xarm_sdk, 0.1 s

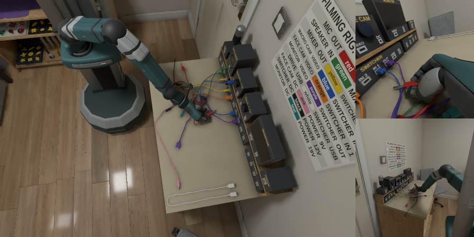R 526 612 13, -3 84 -54, 100 3 0, 6, tips 15 32 125, 15 61 125, 6 43 74. Base. Camera 911 340 996, -37 10 -92, 19 98 4
arm.set_servo_cartesian([526.3, 612.2, 13.2, 179.8, -57.0, 92.0])
arm.set_gripper_position(49)
arm.move_thumb(15.3, 31.9, 124.7)
arm.move_index(15.4, 61.4, 125.0)
arm.move_middle(6.3, 43.4, 74.4)
base.move(0.0, 0.0, 0.0)

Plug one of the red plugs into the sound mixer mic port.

arm.set_servo_cartesian([534.9, 612.4, 13.0, 179.9, -57.1, 91.6])
arm.set_gripper_position(47)
arm.move_thumb(15.2, 32.3, 124.6)
arm.move_index(14.6, 61.8, 125.6)
arm.move_middle(6.4, 43.3, 74.9)
base.move(0.1, 0.0, 0.0)
